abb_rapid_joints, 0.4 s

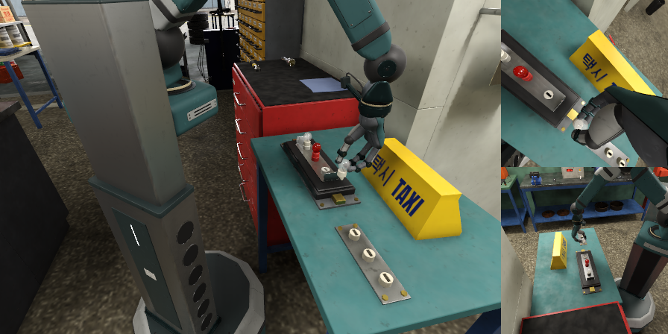R joints 75 41 102 37 -25, 175 -446 135, -39 46 -80, 51 -61 -60, 20, tips 15 29 124, 21 64 126, 4 65 125. Torso joints 738. Base. Camera -419 -533 499, 71 43 -56, 51 -86 -3
MoveAbsJ [75.4,41.5,101.5,36.7,-25.5], vmax, fine, tool0;
g_MoveTo 20.4;
Set_thumb [15.3,29.0,124.0];
Set_index [21.4,63.8,125.6];
Set_middle [4.3,65.2,125.1];
Set_torso [737.6];
Set_base [0.0,0.0,0.0];

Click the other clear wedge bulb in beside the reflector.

MoveAbsJ [65.7,40.2,107.5,32.2,-17.3], vmax, fine, tool0;
g_MoveTo 5.8;
Set_thumb [16.4,44.0,120.0];
Set_index [20.6,53.9,122.5];
Set_middle [4.7,59.4,123.1];
Set_base [0.2,0.0,0.0];
